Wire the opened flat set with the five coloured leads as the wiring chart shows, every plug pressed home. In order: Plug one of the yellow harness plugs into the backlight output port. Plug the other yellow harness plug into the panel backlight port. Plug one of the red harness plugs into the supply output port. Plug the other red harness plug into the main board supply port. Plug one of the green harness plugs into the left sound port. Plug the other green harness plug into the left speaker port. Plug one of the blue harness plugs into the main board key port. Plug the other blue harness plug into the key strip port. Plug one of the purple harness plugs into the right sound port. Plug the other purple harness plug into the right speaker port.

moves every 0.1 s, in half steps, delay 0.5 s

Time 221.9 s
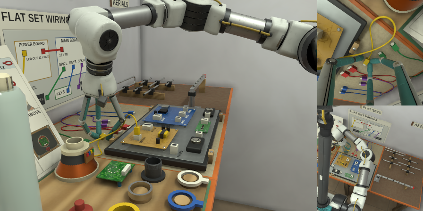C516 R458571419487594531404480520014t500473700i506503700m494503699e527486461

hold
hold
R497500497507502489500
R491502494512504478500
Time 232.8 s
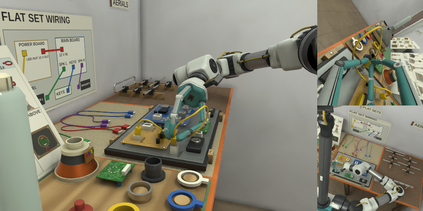C516 R509558388465539415410461518007t500490700i505507700m492508701e578536527

R505504505e515506506
hold
hold
hold
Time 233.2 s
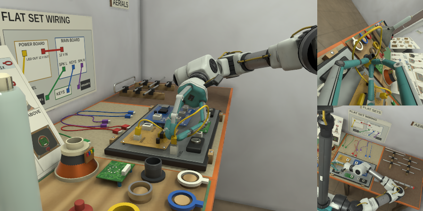C516 R510558389465539415410460519007t500490700i505507700m492508701e579536527

hold
R499508504
R501512504
hold
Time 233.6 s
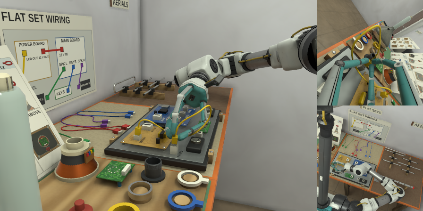C516 R510558390465538414410460519008t500490700i506507700m493509701e580536528

R499510504
hold
hold
hold
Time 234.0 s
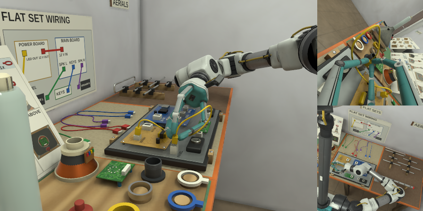C516 R510558390465538414410460519008t500490700i508508700m493509701e580536528

R496508501
R493510502
R493512502
R493514502
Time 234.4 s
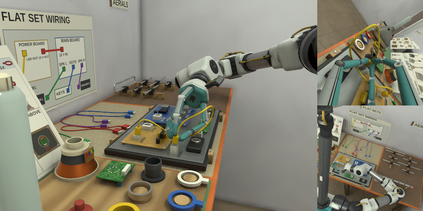C516 R511559390466538414410460519008t500490700i508507700m495509701e581537528

R493514502
Rt500502499m498493499
Rt500503498i494492498m496488497
Rt500506497i490489496m495485496
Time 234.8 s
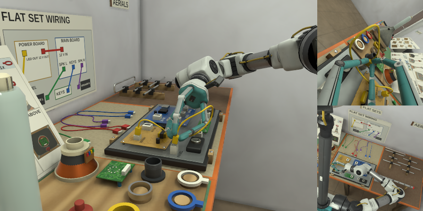C516 R511559390466538414410460519008t500490700i508507700m495509701e581537528

Rt500512496i486488495m496485496
Rt500517495i484490495m498484497
Rt500519494i482491494m500484499
Rt500520494i480492493m503483500
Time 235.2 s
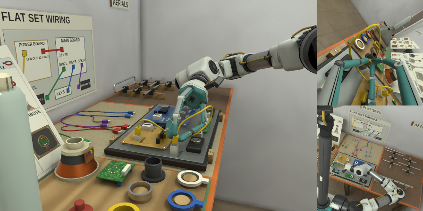C516 R510560391466538414410460519009t500489701i509507700m497509700e581538528

hold
Rt500504499i497496498m504499499
R498510493t500505499i496490496m509499496
R496510493t500507498i494485494m511499495
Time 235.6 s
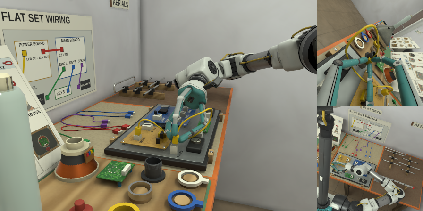C516 R510560391465538414410460519010t500486701i510504701m492504698e581538528

R493506494t500510497i489481493m512496494
R493506496t500513496i486480492m512494495
R493506496t500517494m510491496
Rt500520493i485483492m507489498
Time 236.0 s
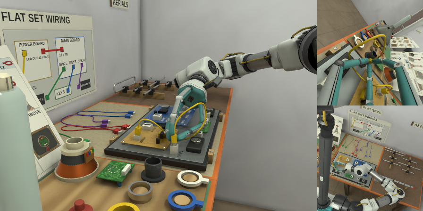C516 R509560392465538414410460519009t500489700i508509701m490504701e582538528

hold
Rt500505499i493499499m497498501
Rt500508498i488497497m495496501
Rt500512497i482495495m492494501
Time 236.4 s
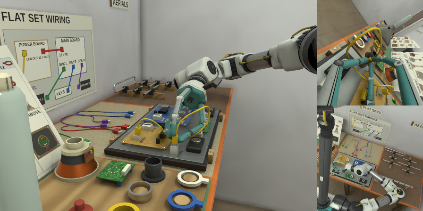C516 R509560391466538414410461519009t500487701i512505701m497506698e581538528

Rt500515496i481491493m492491501
Rt500517495i482487492m495490500
Rt500517495i485482492m502490498
Ri488476492m511494496
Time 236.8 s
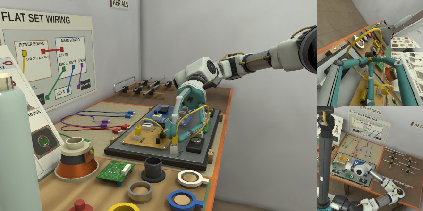C516 R509560391466539414410461518009t500487701i512506701m497505699e581538528

hold
hold
Rt500502499i495491497m511505498
Rt500491499i492486494m502504499
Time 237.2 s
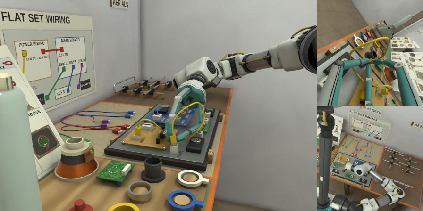C516 R509560391466538414410461518011t500490700i507512701m487501701e581538528

Rt500493497i490481493m499504499
Rt500494497i487480492m492500500
Rt500491498i484485492m493498501
Rt500486500i481490492m498498501
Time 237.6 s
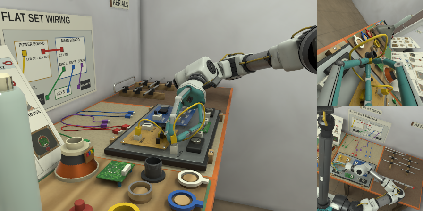C516 R509560391466538414410461518011t500490700i509509702m487500701e581538528

Rt500488503i478496493
Rt500498503i475501493
Rt500504501i475503493
Rt500504500i477501493
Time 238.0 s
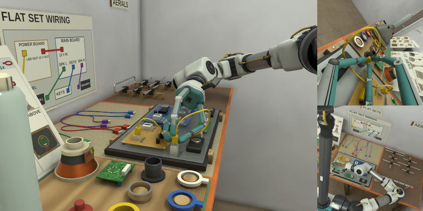C516 R508560391465538414410460519018t500480698i513501700m487504700e581538528

Rt500502500i482492494m501499500
Ri492479495m502498500
Ri497480497m503498500
Ri500482498m504498499
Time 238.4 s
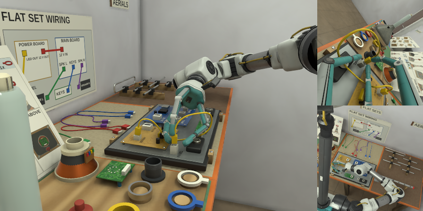C516 R508560391465538414410460519026t500467700i509506700m485502701e581538528

Ri502483499m504499499
Ri504484499m503500499
Ri505485499m502501499
Ri507491500m498502500
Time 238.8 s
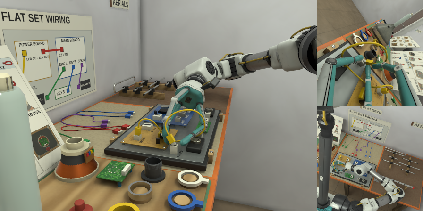C516 R508560392465539415410460519027t500472700i495514698m484501701e581538528

Ri504503501m494504500
R500498498i502506501m491504501
R496492501i500507501m489504502
R491486504m489502502
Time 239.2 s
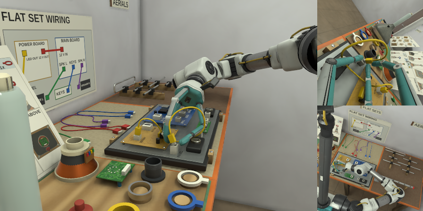C516 R508561392465539415410460519015t500472700i501502698m488500701e581538528

R486484507m490499502
R487482511m494498502
R491480518m499498501
R502478525m506498500
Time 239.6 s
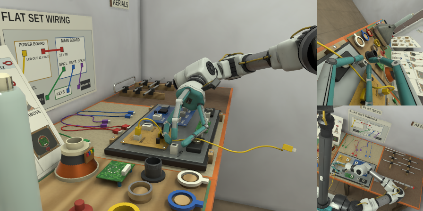C516 R508561391465539415410460518019t500472700i506500699m487504700e581538528

R510468532t500501500m507502498
R516464533m505505498
R512468524m502505498
R509480513m500504499
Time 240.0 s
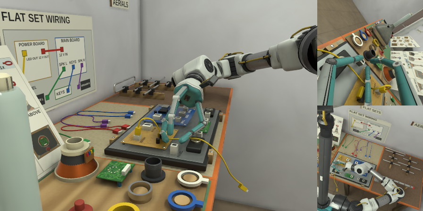C516 R507559392465539415410460518024t500472700i506503699m479503702e581537528

hold
Rm500501500
hold
hold
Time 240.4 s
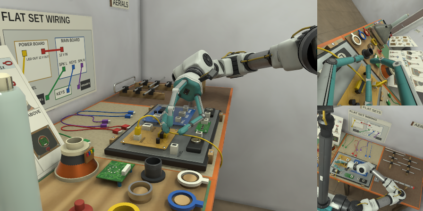C516 R507555397465539415410460519019t500473700i506503699m486503701e585536530

hold
hold
hold
hold
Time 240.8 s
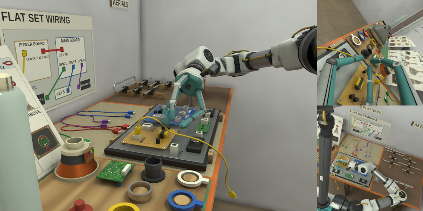C516 R508553399465539415410460519020t500473700i506503699m486507700e587535531

hold
hold
hold
hold
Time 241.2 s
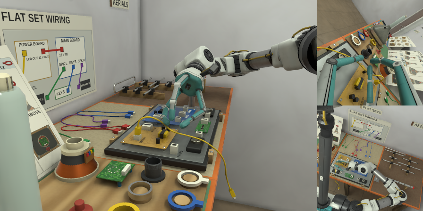C516 R508553399465539415410460519020t500473700i506503699m486507700e587535531

hold
hold
hold
hold
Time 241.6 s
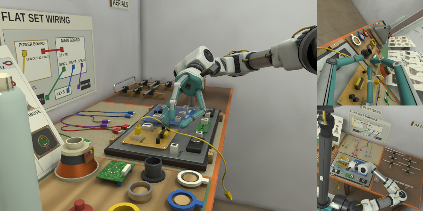C516 R508553399465539415410460519020t500473700i506503699m486507700e587535531

hold
hold
hold
hold
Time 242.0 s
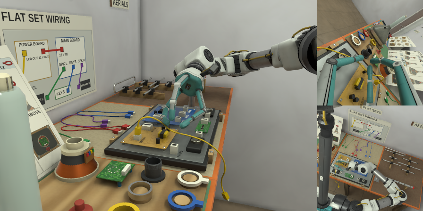C516 R508553399465539415410460519020t500473700i506503699m486507700e587535531

hold
hold
hold
hold
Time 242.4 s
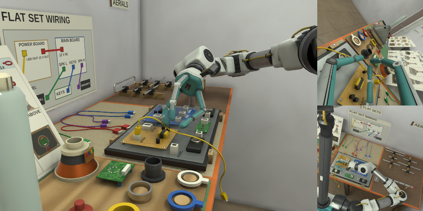C516 R508553399465539415410460519020t500473700i506503699m486507700e587535531

hold
hold
hold
hold
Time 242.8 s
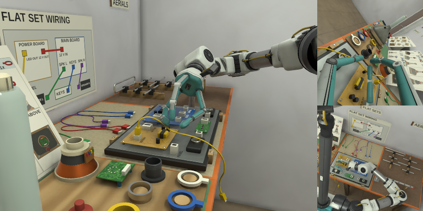C516 R508553399465539415410460519020t500473700i506503699m486507700e587535531

hold
B499501500
B493501500
B481500500
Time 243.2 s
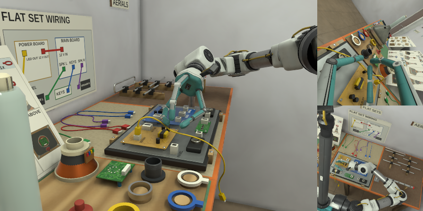C516 R508553399465539415410460519020t500473700i506503699m486507700e587535531

B467500500
B454500499
B445500499
B439500499
B437500499
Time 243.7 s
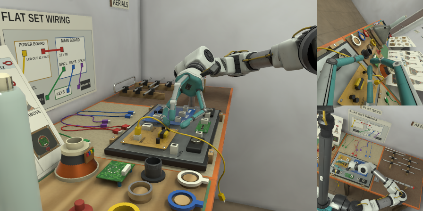C516 R509553399465539415410461519020t500473700i506503699m486507700e588535530

B438500499
B443500499
B452500499
B463500499
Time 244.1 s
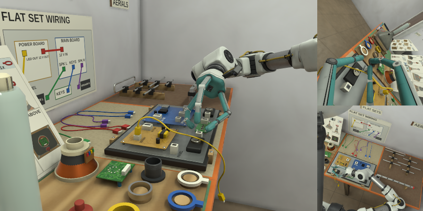C516 R526553393465539415410460519020t500473700i506503699m486507700e605535525

B476500500
B489500500
hold
hold
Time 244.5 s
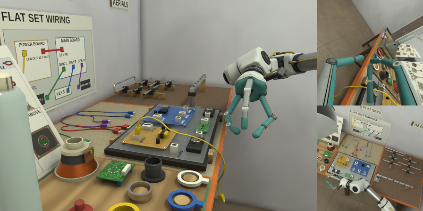C516 R550553385465539415410460519020t500473700i506503699m486507700e629535516

hold
hold
hold
Rt500498500m508496500
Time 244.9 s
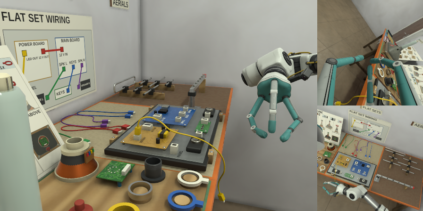C516 R561553381465539415410460519020t500473700i506503699m486507700e640535512

hold
hold
hold
hold
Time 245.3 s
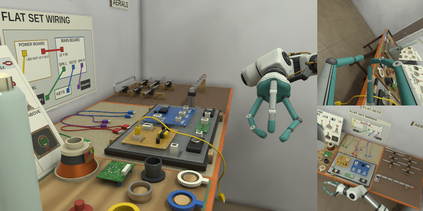C516 R561553381465539415410460519020t500473700i506503699m486507700e640535512

hold
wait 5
R502498499
hold
hold
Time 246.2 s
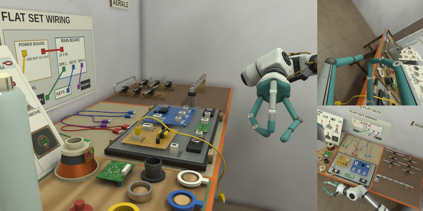C516 R561553381465539415410460519016t500471700i506503699m494503700e640535512

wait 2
R513514497507516489500
R523532498514530477500
R531540500518544469500
R531542500518550468500e475454500
R527542501517554467500e462484488
R522544501517562467500
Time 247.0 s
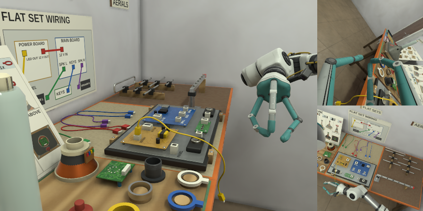C516 R561553381465539415410460519016t500471700i506503699m494503700e640535512

R518544501516570469500
R516544500518576471500e380506437
R511538497515574475500e361466422
R507526496511560482500e371390424
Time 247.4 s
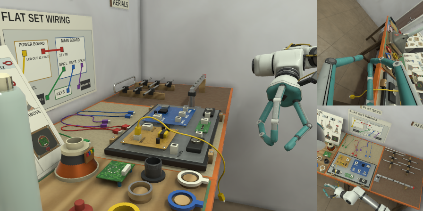C516 R564559382456550426410470533016t500471700i506503699m494503700e638526514

R505518497509544488500e394336430
R504514501508534492500e418322432
R506514501506528493500e438336427
R505516503505526495500e449362423
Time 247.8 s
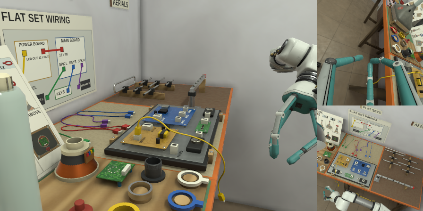C516 R567568384445565448422481559016t500471700i506503699m494503700e625527508

R505514503505524495500e458408430
R506520501506532493500e448460427
R504530499508548492500e424508400
R504540499510564494500e405540369
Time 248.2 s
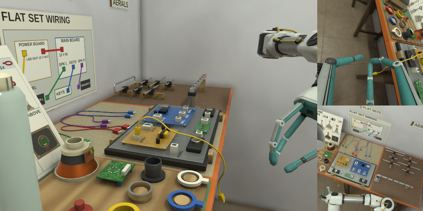C516 R568573384438571467440484578016t500471700i506503699m494503700e606508495

R503546497511576497500e403556346
R501550496512580501500e415538330
R497552497513580505500e434508320
R488552499514580512500e451482317
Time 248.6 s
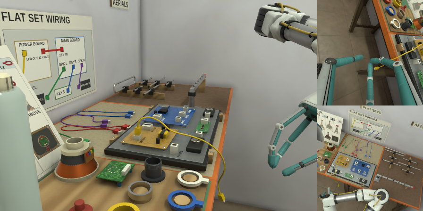C516 R568575386436574478451483585016t500471700i506503699m494503700e598491483

R479552503515580516500e466488331
R467552508514580520500e477520362
R458552512515578522500
R447552515513568522500
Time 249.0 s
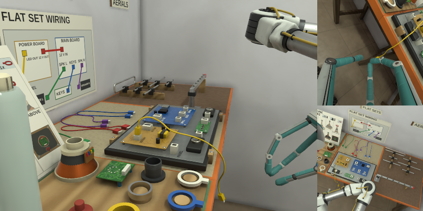C516 R568583388436577505484480597016t500471700i506503699m494503700e583497461

R433550522510548517500
R434540523
R452524517503512505500
hold
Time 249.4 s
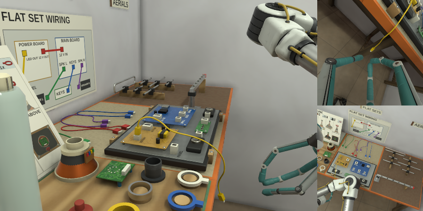C516 R566591391441571538527473592016t500471700i506503699m494503700e576496433

hold
R500500500
hold
hold
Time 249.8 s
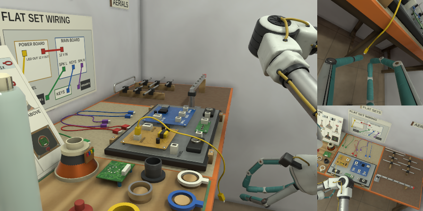C516 R557599395449562560557472578016t500471700i506503699m494503700e575505424

hold
R481512510500504502500
R464526520499508504500
R458534529
